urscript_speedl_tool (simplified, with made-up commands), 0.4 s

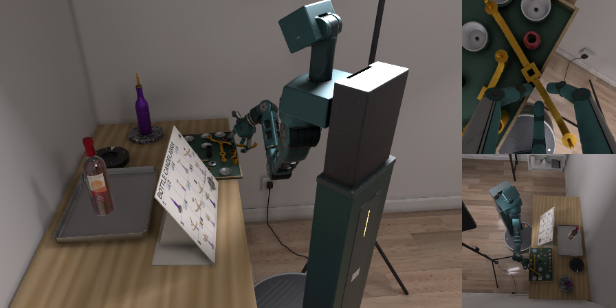R 21 880 1505, -21 94 27, 98 18 11, 30, tips 0 -21 151, 20 12 153, -21 12 153. Base. Camera 901, -1 52 85, 100 2 0

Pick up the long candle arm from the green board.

speedl(in_tool([0.006, -0.004, -0.019, 0.00, 0.00, 0.00]), a=5)
rq_move(186)
set_thumb([0.000, 0.005, -0.002])
set_index([0.012, 0.007, 0.001])
set_middle([-0.009, 0.005, 0.000])
set_base([0.000, 0.000, 0.002])
